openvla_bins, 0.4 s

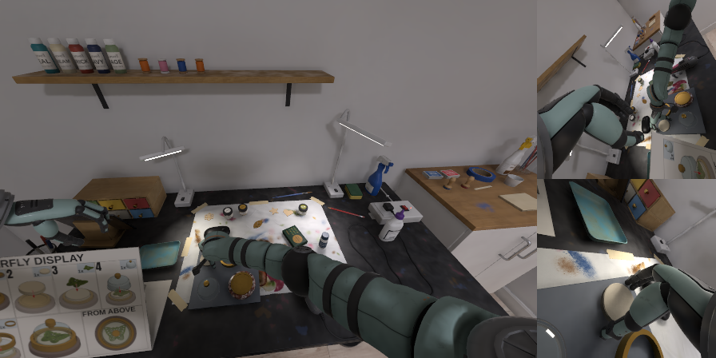R -229 298 739, -2 79 61, -64 -48 60, 74, tips 13 -4 104, 17 83 106, 4 83 105. L -355 109 387, 11 72 69, -74 53 -42, 30, tips 13 -18 105, 18 -61 105, 4 -60 105. Base. Camera 711, 2 -80 -61

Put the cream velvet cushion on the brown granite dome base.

128 128 128 128 128 128 183 128 133 128 129 124 128 128 123 128 128 128 128 128 128 128 94 128 128 128 128 128 128 128 128 128 128 128 128
